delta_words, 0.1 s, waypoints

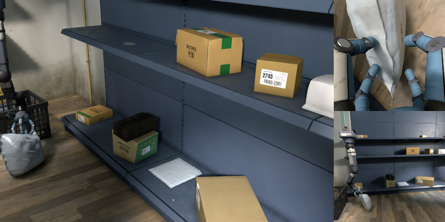R -905 1005 2059, 22 77 -61, -11 64 76, 83, tips 0 -40 147, 43 0 147, 0 59 147, -40 0 147. Base. Camera 1217, 0 38 93, 100 -1 0

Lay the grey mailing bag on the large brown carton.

R left 8 down 4 away 1 tipnear 1 ccw 1 tipright 2 close 3t500502500i500500500m500500500r504500500 B500499500
